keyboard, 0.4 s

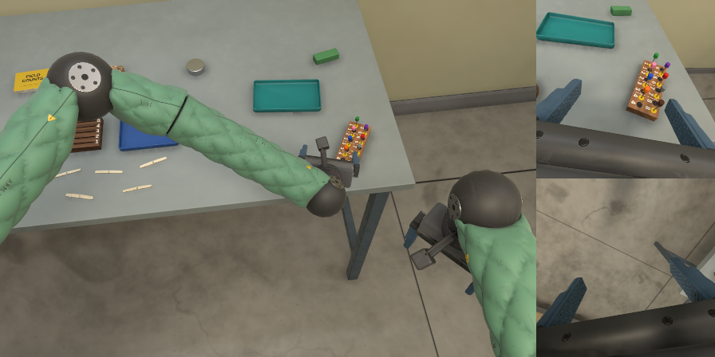R 270 780 311, 0 100 0, -73 0 68, 110. L 125 982 675, 15 50 85, 98 1 -17, 110. Camera 1074, -2 85 53, 100 2 0

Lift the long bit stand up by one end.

L> d30 f24 e10
